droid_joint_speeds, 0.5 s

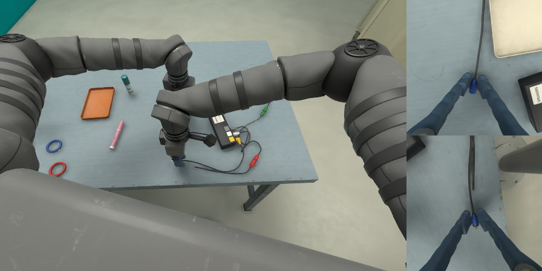R joints 89 -8 -109 99 -116 81 163, 319 159 41, -3 4 -100, -98 -20 3, 12. L joints 79 43 -96 98 -128 93 28, 528 216 32, 0 0 -100, -1 -100 0, 13. Camera 86 18 612, 51 13 -85, 25 -97 0

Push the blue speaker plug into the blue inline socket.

[-0.45, 0.65, 0.47, -0.09, 0.63, -0.18, -0.25, 1.00, -0.07, 0.20, 0.24, 0.41, -0.09, -0.04, 0.75, 1.00]
